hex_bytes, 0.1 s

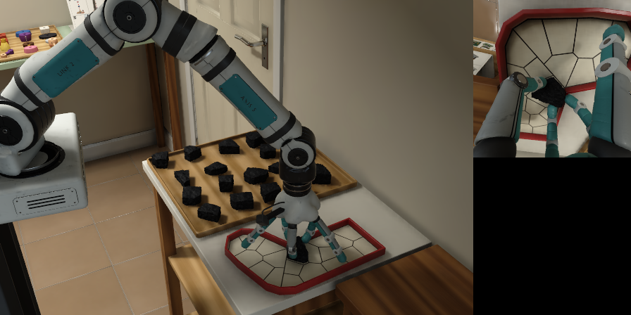R 109 810 941, 1 100 0, 26 0 97, 45, tips 0 -29 147, 107 -35 135, 19 26 146, -18 25 146, -106 -34 135. Base. Camera 849, -2 52 85, 100 3 0

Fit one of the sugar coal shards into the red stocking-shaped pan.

800800800800800800B5D800800800800800800800800800800800800800800800800800800
